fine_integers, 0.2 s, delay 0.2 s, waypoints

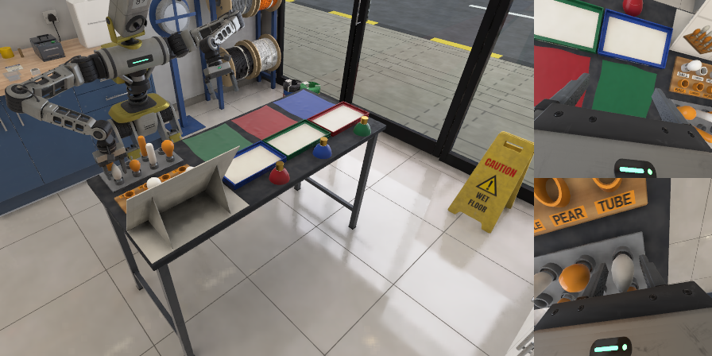R 376 -307 60, 0 0 -100, 1 -100 0, 56. L 418 229 266, 48 0 -88, 1 -100 0, 110. Base. Camera 1624 -572 967, -58 50 -64, 65 76 0
37597,-30669,5984,31407,143,40,5573,41849,22943,26556,30399,110,7812,11000,0,0,0

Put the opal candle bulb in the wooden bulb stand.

37593,-30634,5457,31412,117,67,5572,41850,22952,26548,30402,117,7607,11000,22,3,7
